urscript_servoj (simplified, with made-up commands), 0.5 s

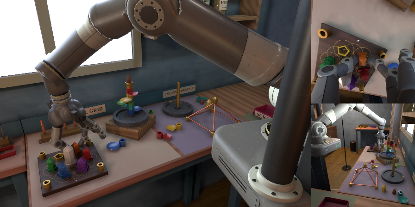R joints -75 54 -26 74 1 70 83, 410 555 51, 2 -7 -100, 56 -83 7, 23, tips 0 -26 175, 30 103 173, 0 20 177, -30 96 176. Torso joints 767. Camera -316 446 519, 88 -23 -42, -25 -97 -1
servoj([-1.3009, 0.9482, -0.4544, 1.2920, 0.0256, 1.2174, 1.4554])
rq_move(217)
set_thumb([0.000, -0.026, 0.175])
set_index([0.030, 0.103, 0.173])
set_middle([0.000, 0.020, 0.177])
set_ring([-0.030, 0.096, 0.176])
set_torso([0.767])

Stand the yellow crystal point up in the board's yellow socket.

servoj([-1.3778, 0.7932, -0.5238, 1.4665, 0.0364, 1.1447, 1.4697])
rq_move(203)
set_thumb([0.000, -0.028, 0.176])
set_index([0.030, 0.122, 0.159])
set_middle([0.000, 0.026, 0.178])
set_ring([-0.030, 0.124, 0.158])
